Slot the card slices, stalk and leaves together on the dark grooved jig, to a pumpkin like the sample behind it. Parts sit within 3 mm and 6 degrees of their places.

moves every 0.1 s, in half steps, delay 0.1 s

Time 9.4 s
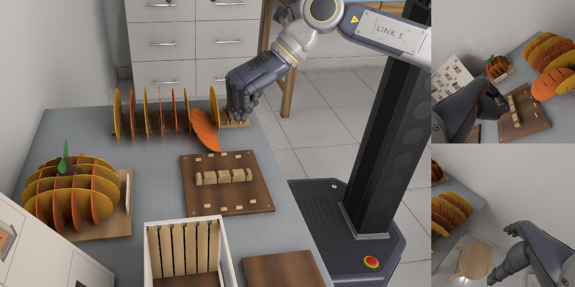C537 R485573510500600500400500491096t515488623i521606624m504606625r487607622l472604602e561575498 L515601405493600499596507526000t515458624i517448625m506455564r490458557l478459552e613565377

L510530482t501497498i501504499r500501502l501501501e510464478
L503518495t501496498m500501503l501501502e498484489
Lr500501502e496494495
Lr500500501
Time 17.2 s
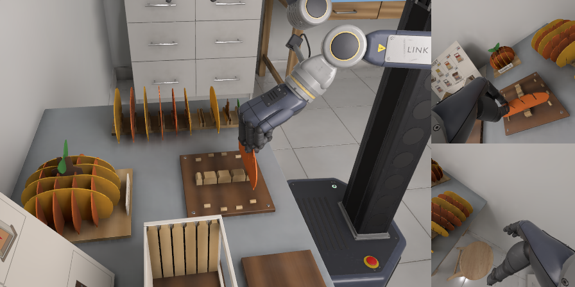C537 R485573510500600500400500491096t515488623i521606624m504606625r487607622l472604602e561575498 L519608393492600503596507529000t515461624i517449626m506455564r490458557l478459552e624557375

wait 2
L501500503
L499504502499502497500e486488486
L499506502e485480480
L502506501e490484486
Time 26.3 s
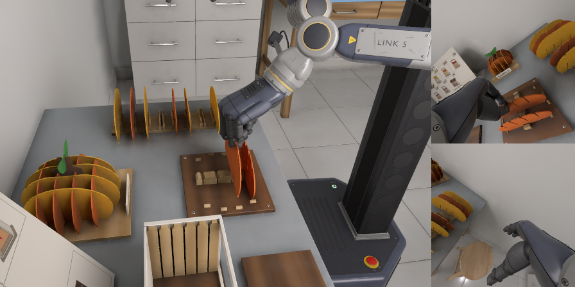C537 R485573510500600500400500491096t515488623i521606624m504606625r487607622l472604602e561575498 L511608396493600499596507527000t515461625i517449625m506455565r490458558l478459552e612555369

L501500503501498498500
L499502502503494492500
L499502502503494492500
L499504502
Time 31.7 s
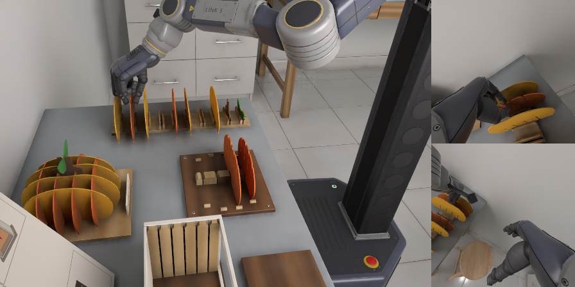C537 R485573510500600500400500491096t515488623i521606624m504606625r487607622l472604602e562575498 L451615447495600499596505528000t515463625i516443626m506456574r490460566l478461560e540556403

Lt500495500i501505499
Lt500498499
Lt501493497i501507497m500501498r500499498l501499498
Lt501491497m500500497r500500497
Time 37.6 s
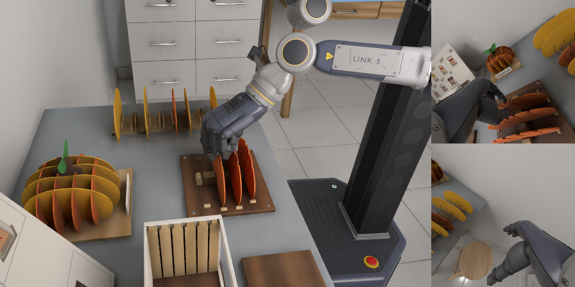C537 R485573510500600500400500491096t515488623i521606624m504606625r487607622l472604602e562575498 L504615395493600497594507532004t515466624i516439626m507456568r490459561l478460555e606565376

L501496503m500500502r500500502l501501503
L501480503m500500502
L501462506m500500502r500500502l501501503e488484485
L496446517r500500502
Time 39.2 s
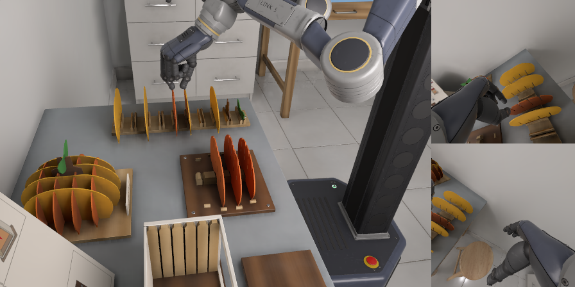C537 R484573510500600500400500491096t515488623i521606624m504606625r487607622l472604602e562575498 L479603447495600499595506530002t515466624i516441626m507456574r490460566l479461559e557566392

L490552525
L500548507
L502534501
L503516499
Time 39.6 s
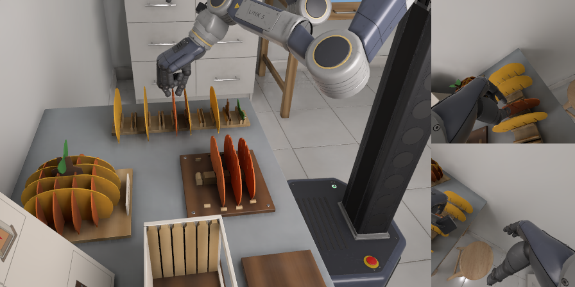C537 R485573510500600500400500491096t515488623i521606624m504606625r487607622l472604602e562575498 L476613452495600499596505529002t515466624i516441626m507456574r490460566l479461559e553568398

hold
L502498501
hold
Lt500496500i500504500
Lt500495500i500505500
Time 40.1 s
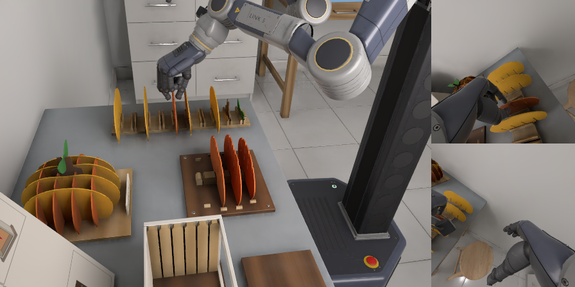C537 R485573510500600500400500491096t515488623i521606624m504606625r487607622l472604602e562575498 L476614452495600499596505529002t515466624i516441626m507456574r490460566l479461559e554569398

Li500506500
Lt500495500i501506500
Lt500495500
Lt500498499
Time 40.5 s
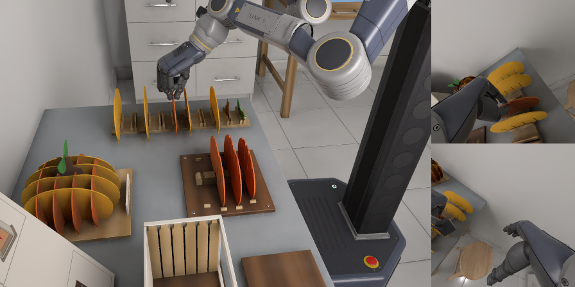C537 R485573510500600500400500491096t515488623i521606624m504606625r487607622l472604602e562575498 L476614452495600499596506529000t515461625i516446626m507456574r490460566l479461559e554569398

L502500501t500494497i501507497m500500498r500500498l500499499
Lt501493497m500500497r500500497l500500497
L502496501t501489497i501507498m500500497
L502484501t501490497m500500497r500500497l501500497
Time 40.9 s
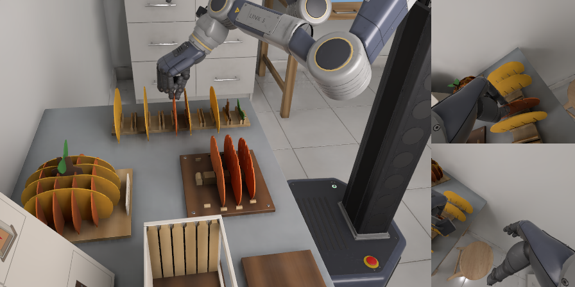C537 R485573510500600500400500491096t515488623i521606624m504606625r487607622l472604602e562575498 L476614452495600499596506529000t515462625i517450625m507456572r490460564l479461557e554569398

L502468501m500500497r500500497
L502446501t501490497m500500497l501499498e484480492
L503428499m500500497r500500497l500500498e479472488
L506414487e482470483
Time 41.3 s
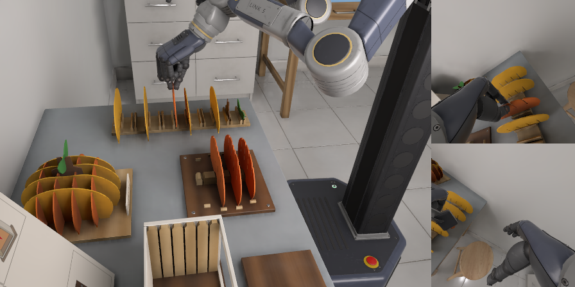C537 R485573510500600500400500491096t515488623i521606624m504606625r487607622l472604602e562575498 L476605452494600499596506529000t515461625i517449626m507456569r490460561l479460555e552566398

L513414470m500500497r500499498l500499498e493474474
L523440441e522486457
L531470417e551498445
L534488407m500499499r499499499e568506445
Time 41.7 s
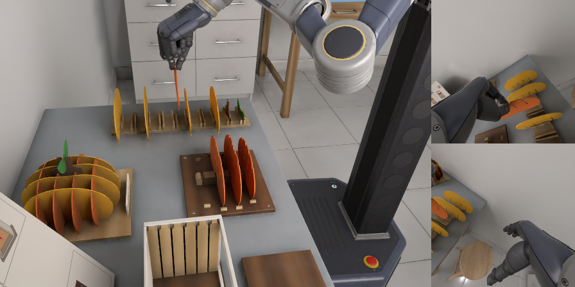C537 R484573510500600500400500491096t515488623i521606624m504606625r487607622l472604602e562575498 L480590442494600499596506529000t516461625i517448626m507456565r491459558l479459553e552561391

L535496405500500500500e577508450
L535498405e581506455
L535500405e582504461
L535500405e583502467
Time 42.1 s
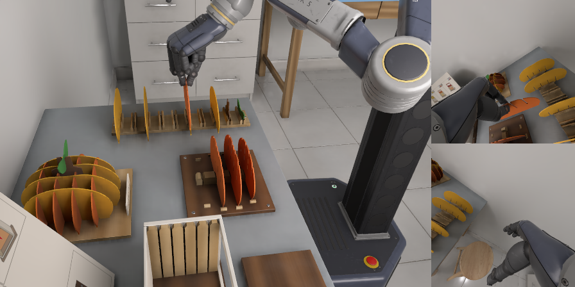C537 R485573510500600500400500491096t515488623i521606624m504606625r487607622l472604602e562575498 L487590421494600499595506529000t516461625i517448626m507455565r490458558l479459552e570563380

L534502407e580500474
L533516411e581502484
L530536424e575508495
L519558450e555518511
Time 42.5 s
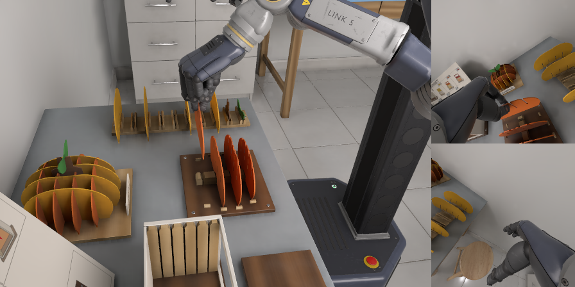C537 R485573510500600500400500491096t515488623i521606624m504606625r487607622l472604602e561575498 L494593400494600499595506529000t516461625i517448626m507455565r490458558l479459552e588564374

L509570480e535524519
L503560495e519520518
L502538501e508514513
L503518502e503508507
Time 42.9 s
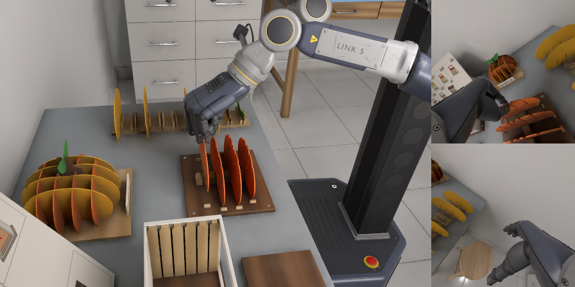C537 R484573510500600500400500491096t515488623i521606624m504606625r487607622l472604602e562575498 L496606395495600499596505529000t515461625i517448626m507455565r490458558l479459552e598568377

Le499502502
Lt502490497r500499499
hold
L501498503
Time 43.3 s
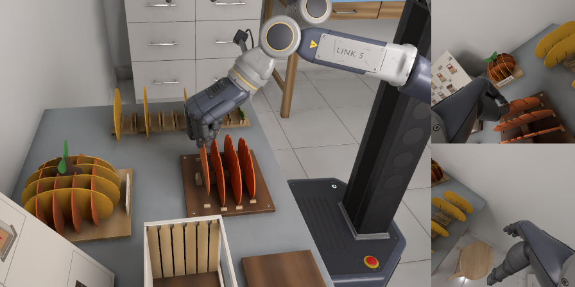C537 R485573510500600500400500491096t515488623i521606624m504606625r487607622l472604602e561575498 L496607395494600499595506529000t516460625i517448626m507455565r490458557l479459552e598569378

hold
L501498503
L501498503
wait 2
L501500503499500502500
L501502503498502503500
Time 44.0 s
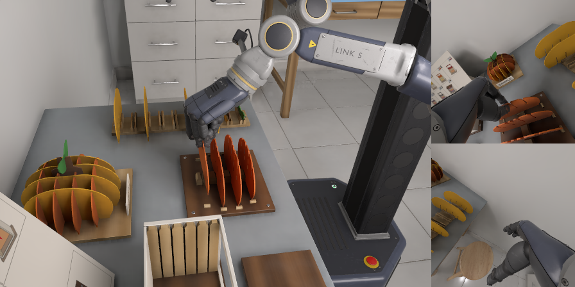C537 R485573510500600500400500491096t515488623i521606624m504606625r487607622l472604602e562575498 L496607396494600499595506529000t516460625i517448626m507455565r490458557l479459552e598569378

L503504502
L503506502
L501508503
L501512503
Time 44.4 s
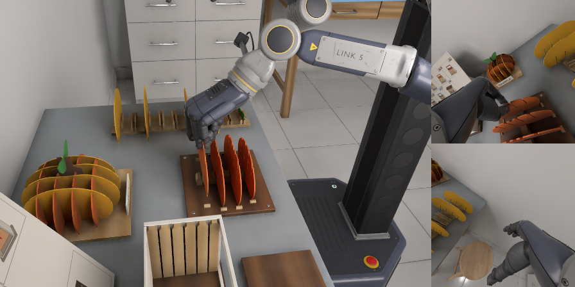C537 R485573510500600500400500491096t515488623i521606624m504606625r487607622l472604602e562575498 L496609396493600498596507528000t516460625i517448626m507455565r490458557l479459552e599570379

L502514501
L502512501
L502512501
L503512502
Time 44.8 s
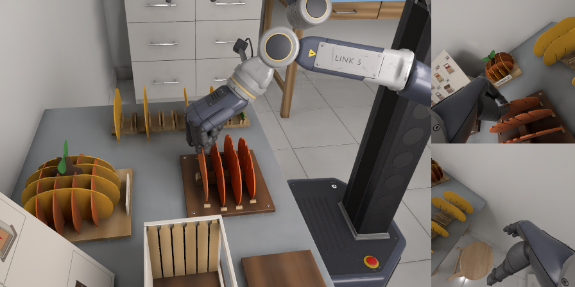C537 R485573510500600500400500491096t515488623i521606624m504606625r487607622l472604602e561575498 L496612396493600498596507528000t516460625i517448626m507455565r490458557l479459552e599571380

L503508502
L501504503
hold
L502500501
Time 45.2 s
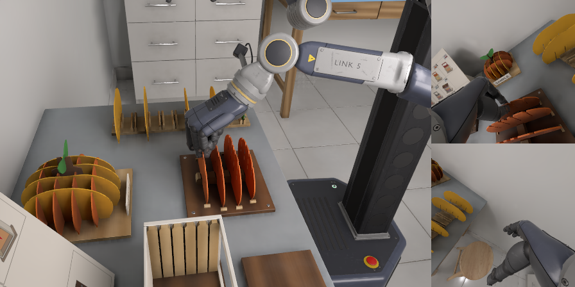C537 R485573510500600500400500491096t515488623i521606624m504606625r487607622l472604602e561575498 L496614396493600498596507528000t516460625i517448626m507455565r490458557l479459552e600571381

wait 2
Lt502493498i500505498
Lt501498499i500502499
Lt500501500i500499500
Lt500501500i500497501
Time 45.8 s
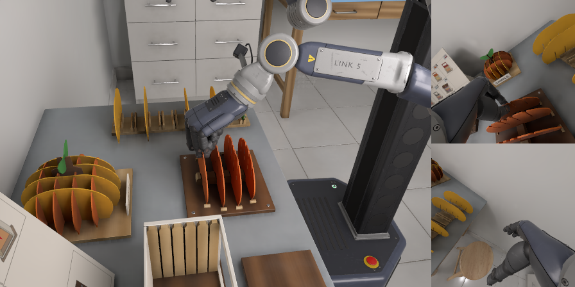C537 R485573510500600500400500491096t515488623i521606624m504606625r487607622l472604602e562575498 L496614396493600498596507528000t516461625i517449625m507455565r490458557l479459552e600571381

Lt500502500i500495501
Lt500503500i499492501
Lt500505499i499491499m500501504r500501504l500500503
Lt500502499i499493499m500500506l500501503
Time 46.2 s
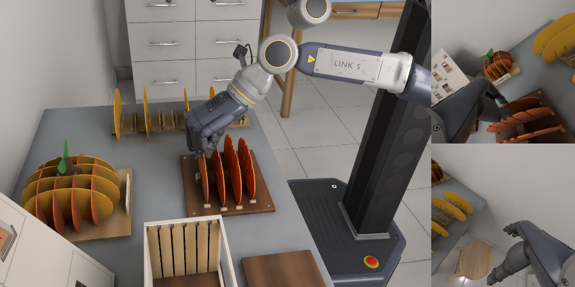C537 R485573510500600500400500491096t515488623i521606624m504606625r487607622l472604602e562575498 L496614396493600498596507528000t516464625i517447626m507455565r490458557l479459552e600571381

Li499497499m500500506
Lt499499500m500500502r500500502l500500502
L501494503m500500502r500500502l500500502
L501480503m500500502
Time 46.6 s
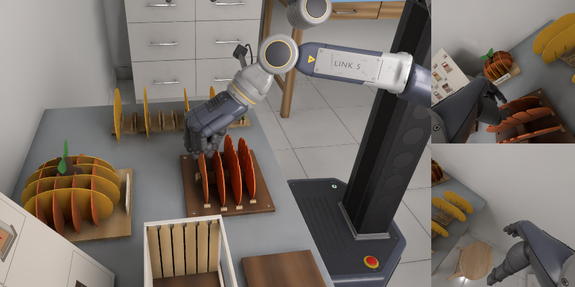C537 R485573510500600500400500491096t515488623i521606624m504606625r487607622l472604602e561575498 L496614396493600498596507528003t515466624i516441626m507456571r490459561l478460555e600571381

L502464504t500499500r500500502l500500502
L505448518m499500502r500500502e486486486
L506440538r500500502e476486486
L507458565m500501501l501500501e469502503
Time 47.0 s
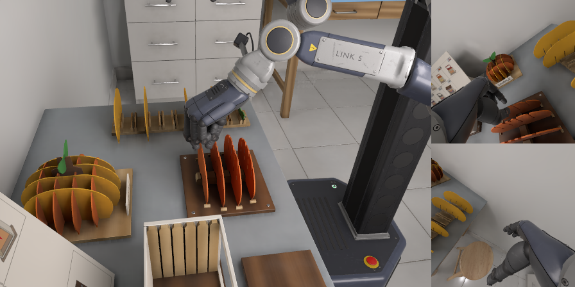C537 R485573510500600500400500491096t515488623i521606624m504606625r487607622l472604602e562575498 L496607397493600498596507528002t515465624i516441626m506456573r490459564l478460558e598570379

L509484590m500501501r500501501e464518521
L510498603501500498500r500501501e458524530
L512500604l500501501e454524532
L512500604e449522536
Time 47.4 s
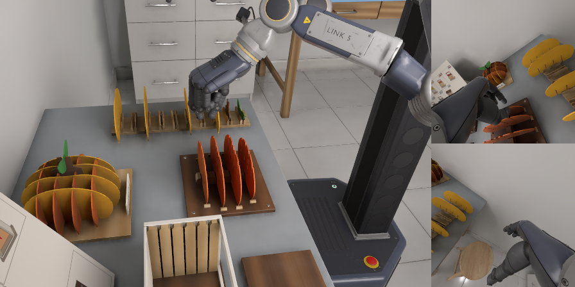C537 R485573510500600500400500491096t515488623i521606624m504606625r487607622l472604602e562575498 L497602415493600498596507528001t515465624i516441626m506457574r490460565l479460559e591572382

L510498603e444520540
L511498602e442518543
L513500603e442516547
L512508600500498500500e444512551
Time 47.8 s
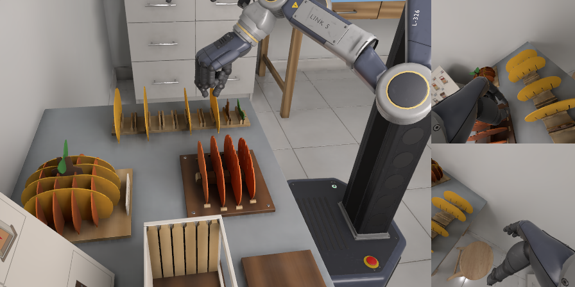C537 R485573510500600500400500491096t515488623i521606624m504606625r487607622l472604602e562575498 L499602438494600498596507528001t515465624i516441626m506457574r490460566l478461560e579577391

L511518592e452510550
L506536559
L503552524
L503546507
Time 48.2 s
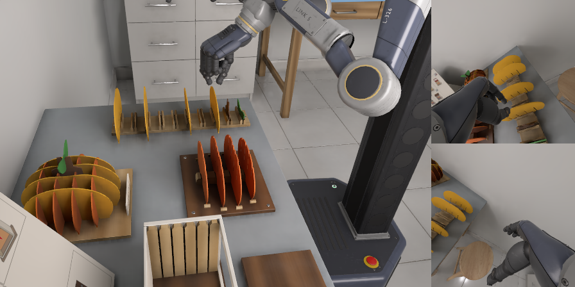C537 R484573510500600500400500491096t515488623i521606624m504606625r487607622l472604602e562575498 L501606456494600498595507529001t515465624i516441626m506457574r490460566l478461560e570580401

L502532501
L503516499
hold
hold
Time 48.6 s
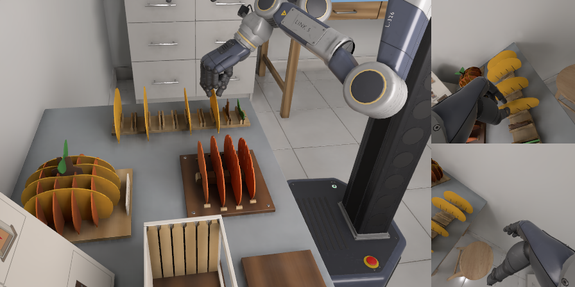C537 R485573510500600500400500491096t515488623i521606624m504606625r487607622l472604602e561575498 L501614457494600498595507529001t515465624i516441626m506457574r490460566l478461560e574581401

hold
hold
hold
L503500499
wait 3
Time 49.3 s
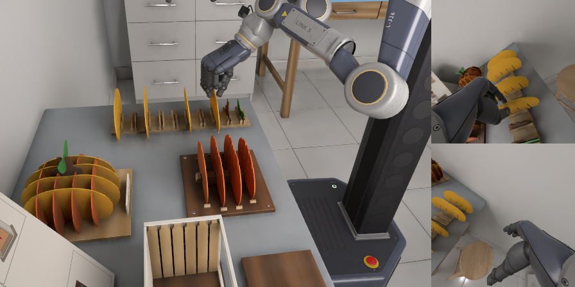C537 R485573510500600500400500491096t515488623i521606624m504606625r487607622l472604602e561575498 L501614456494600498595507529001t515465624i516441626m506457574r490460566l478461560e574582401

Lt500496500i501506500
hold
Lt500496500i501507499
Lt500496500
Lt500499500
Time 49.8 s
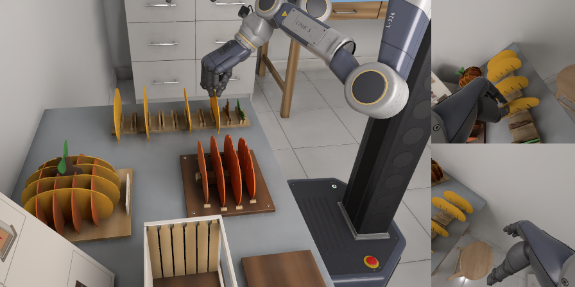C537 R485573510500600500400500491096t515488623i521606624m504606625r487607622l472604602e561575498 L501614456494600498595507529000t515462624i517447626m506457574r490460566l478461560e574582401

Lt501495498i501505498m500500499r500500499l501500499
Lt501493497i501508497m500500497r500500497l501500497
hold
L503490499i501507498m500500497r500500497l501500497
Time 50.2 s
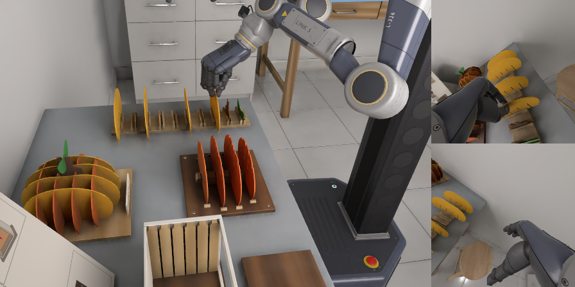C537 R485573510500600500400500491096t515488623i521606624m504606625r487607622l472604602e561575498 L501614456494600498595507529000t515461624i517448625m506457572r490460564l479461558e574582401

L503476499m500500497r500500497l500500498
L502454501m500500497l500500498e476488496
L502432501m500500497r500500497l500500498e463482497
L502416489500508500500e468480486
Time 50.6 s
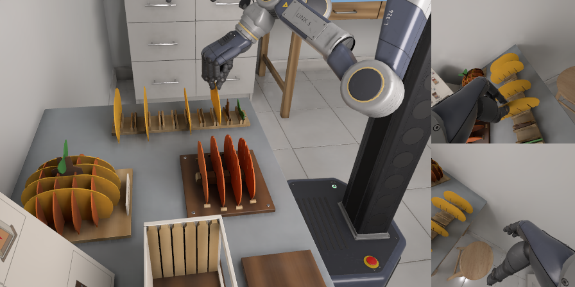C537 R485573510500600500400500491096t515488623i521606624m504606625r487607622l472604602e562575498 L502607456493600498595507529000t515461624i517448625m506456569r490460561l479461555e572580401

L506408470501522498500m500500497r500499498l500499498e485474466
L509424443501536498500e530486452
L512458421500550500500e581498448
L513482410500558500500m500499498r500499499l500499499e601490440
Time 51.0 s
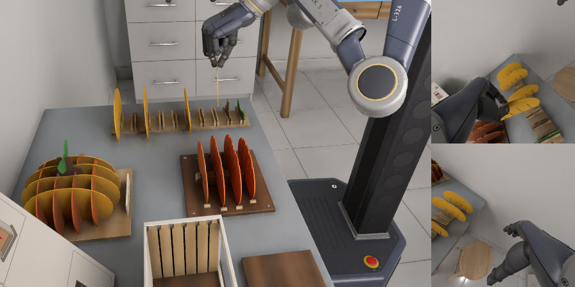C537 R484573510500600500400500491096t515488623i521606624m504606625r487607622l472604602e562575498 L503590447494600500599506509000t515461624i517448625m506456566r490459559l479460553e571576394

L510492406500562500500
L512496404500564500500
L512496404500562500500
L512496404500562500500
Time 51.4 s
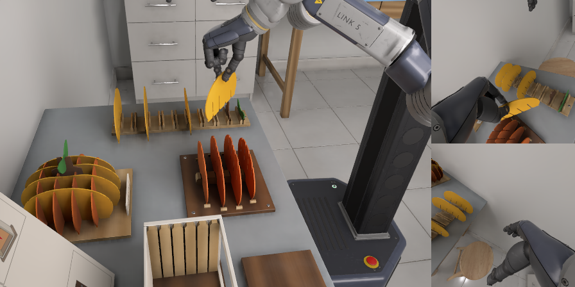C537 R485573510500600500400500491096t515488623i521606624m504606625r487607622l472604602e562575498 L505589426495600502593506462000t515461624i517448625m506455564r490459558l478459552e592571380

L512494404500562500500
L512494404500564500500
L510494406500564500500
L510496410502562501500
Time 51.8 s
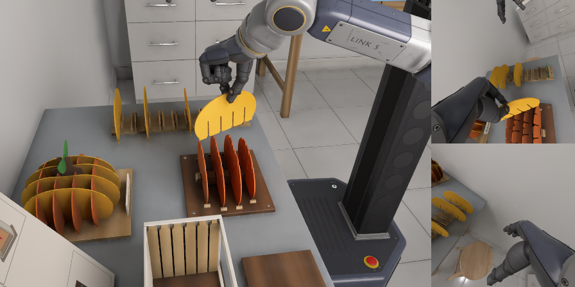C537 R485573510500600500400500491096t515488623i521606624m504606625r487607622l472604602e562575498 L507588404497600504565505424000t515461624i517448625m506455564r490459558l478459552e597560371

L510504417500558500500
L509512433500546500500
L506522463500528500500
L503524488498512499500e489494498
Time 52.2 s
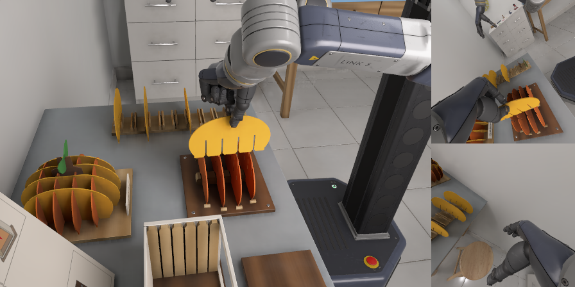C537 R484573510500600500400500491096t515488623i521606624m504606625r487607622l472604602e562575498 L509590387498600507532507406000t515461624i517448625m506455564r490459558l478459552e590553367

L503512499
hold
hold
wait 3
L502498504
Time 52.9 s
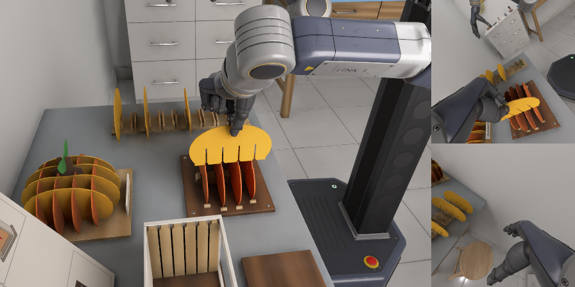C537 R485573510500600500400500491096t515488623i521606624m504606625r487607622l472604602e561575498 L509592386499600506529506405000t515461624i517448625m506455564r490459558l478459552e588553367

hold
hold
L502500501506502502500
L504502498512502503500
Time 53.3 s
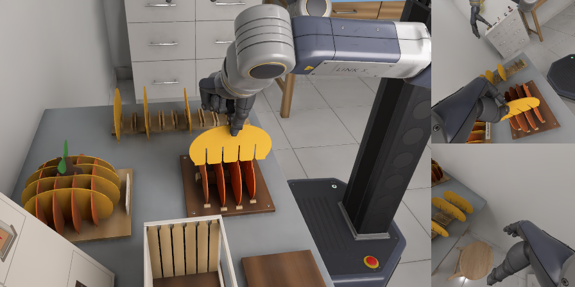C537 R485573510500600500400500491096t515488623i521606624m504606625r487607622l472604602e561575498 L509592387499600507529507405000t515461624i517448625m506455564r490459558l478459552e588553367

L503504499509500504500
L502508501
L503510502
L503514502
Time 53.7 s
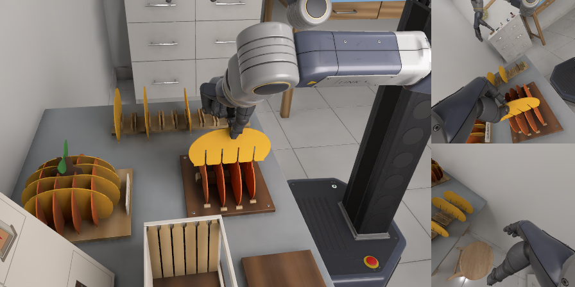C537 R485573510500600500400500491096t515488623i521606624m504606625r487607622l472604602e561575498 L509594386497599512529513405000t515461624i517448625m506455564r490459558l478459552e589555368

L502518501
L501522503
L501524503
L503524502
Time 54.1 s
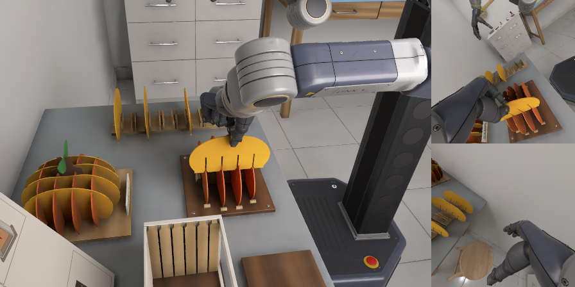C537 R485573510500600500400500491096t515488623i521606624m504606625r487607622l472604602e561575498 L509599386497599512529513405000t515461624i517448625m506455564r490459558l478459552e589556369

L503522502
L502522501
L501524503
L502524501e496502502
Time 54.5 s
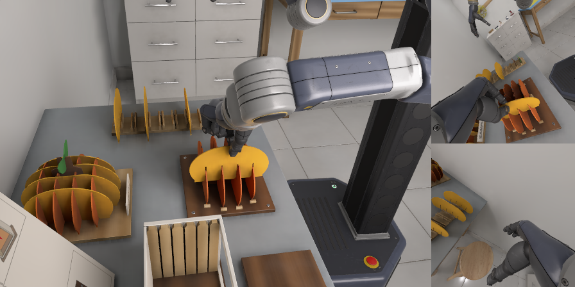C537 R485573510500600500400500491096t515488623i521606624m504606625r487607622l472604602e561575498 L509604386497599512528513405000t515461624i517448625m506455564r490459558l478459552e589559370

L502522501
L503522502
L503524502
L501522503
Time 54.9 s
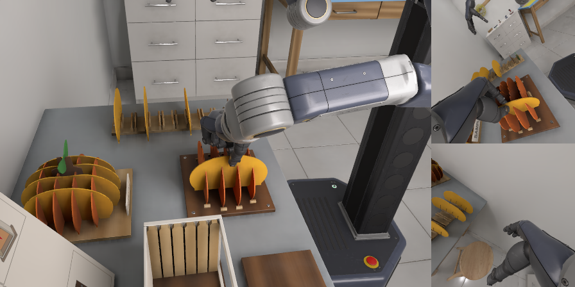C537 R485573510500600500400500491096t515488623i521606624m504606625r487607622l472604602e562575498 L509610386497599512529513405000t515461624i517448625m506455564r490459558l478459552e589560371

L501518503
L502514501
L502508501
L503504502
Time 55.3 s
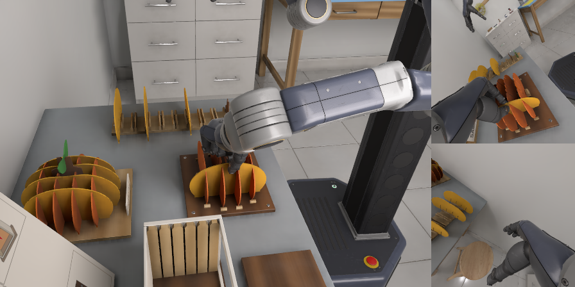C537 R485573510500600500400500491096t515488623i521606624m504606625r487607622l472604602e562575498 L509614386497599512529513405000t515461624i517448625m506455564r490459558l478459552e588561372

L503502502
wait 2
Lt500497499i500503499
Lt501500500i500501500
Lt500502500i500498500
Lt500503500i500497500
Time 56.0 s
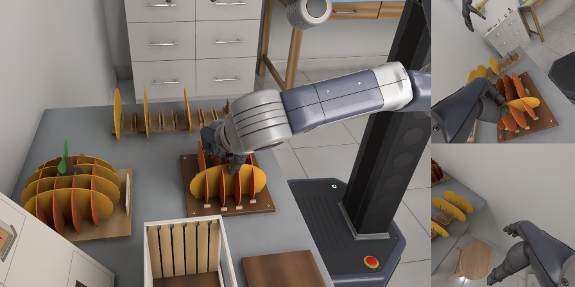C537 R485573510500600500400500491096t515488623i521606624m504606625r487607622l472604602e562575498 L509614386497599512529513405000t515461624i516447626m506455564r490459558l478459552e588562373

L501500503t500504500i500497499
hold
Lt500501500i499496499
Lt500499500i499495500m500501503r500500502l500500502
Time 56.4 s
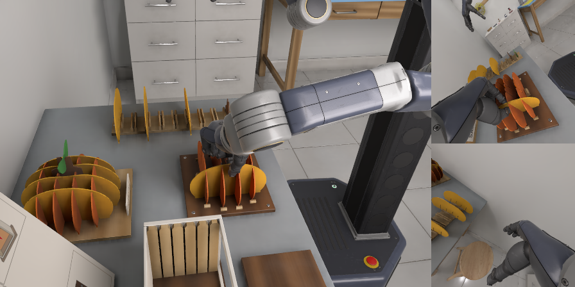C537 R485573510500600500400500491096t515488623i521606624m504606625r487607622l472604602e562575498 L509615386497599512529512405000t515465624i517446625m506455564r490459558l478459552e588562373

L502488501t500499500m500502504
L502470501m500502505r500501506l501502505
L496452509500494500500t500501500m500500506e503484488
L485436526498484499500r500501505l500500503
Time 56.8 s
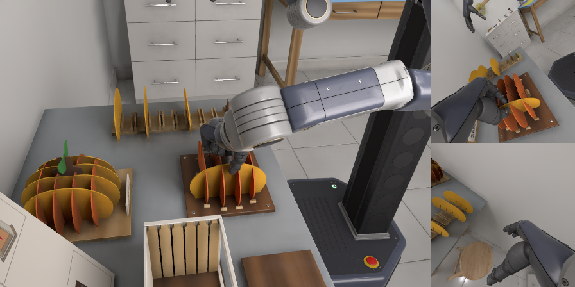C537 R485573510500600500400500491096t515488623i521606624m504606625r487607622l472604602e562575498 L509612386497599512529513405000t515464624i516442625m506457568r490459560l478460555e588561372

L469446546498470499500m500499504l500500502
L449474569498452499500l500500502
L436492585499440497500m500500502
L432498590498436499500e489522519
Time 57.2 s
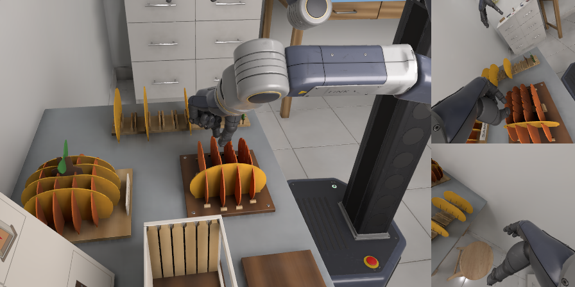C537 R485573510500600500400500491096t515488623i521606624m504606625r487607622l472604602e562575498 L502602396496599510550511414001t515465624i516441625m506457573r491460565l479461558e590561372

L434500591498436499500r500500501e477516516
L433498592500436500500
L433498592499438502500
L433498592497438501500
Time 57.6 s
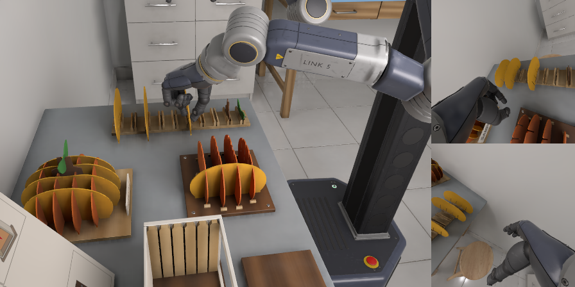C537 R485573510500600500400500491096t515488623i521606624m504606625r487607622l472604602e562575498 L486602415494600507585509447001t515465624i516441625m506457574r491460566l479461559e584565376

L431498591497436501500
L431500591498436499500
L432502590498436499500
L434508588496436499500e389484589
